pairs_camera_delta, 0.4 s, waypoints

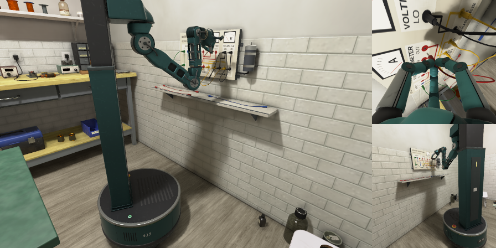R 162 -486 1251, 31 27 91, -70 71 3, 3, tips 0 -8 151, 10 6 152, -9 5 152. Base. Camera 1133, 1 -93 -37

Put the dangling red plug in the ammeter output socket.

position x=+7 y=+3 z=+10 rotation rx=-0.6 ry=+1.5 rz=-1.2 grip=-3 thumb thumb_x=+0 thumb_y=+3 thumb_z=-2 index index_x=-7 index_y=-4 index_z=-4 middle middle_x=+8 middle_y=-5 middle_z=-4
